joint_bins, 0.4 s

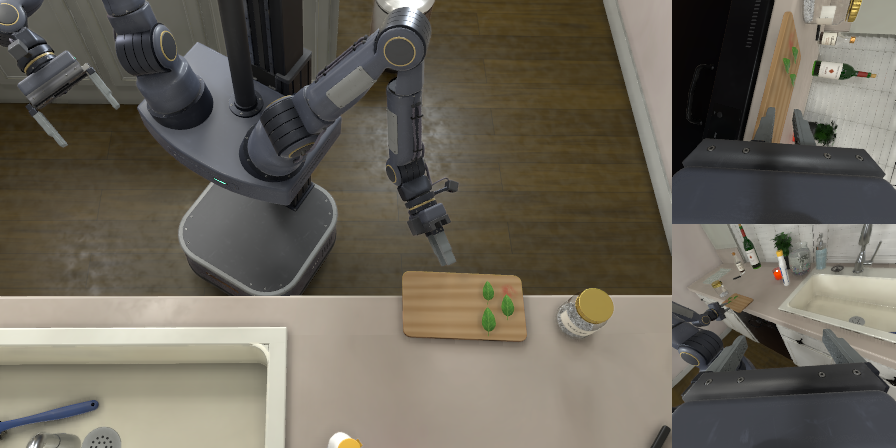R joints -26 -12 -15 115 42 59 107, 346 -66 318, 24 87 -43, 92 -34 -17, 110. L joints -29 -27 -124 131 -49 -49 87, 108 640 49, 50 79 -35, 18 30 94, 25. Torso joints 522. Camera 693 649 1296, -38 -19 -90, -52 86 4

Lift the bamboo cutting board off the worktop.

128 128 128 128 128 128 127 255 127 35 119 117 85 86 65 58 128
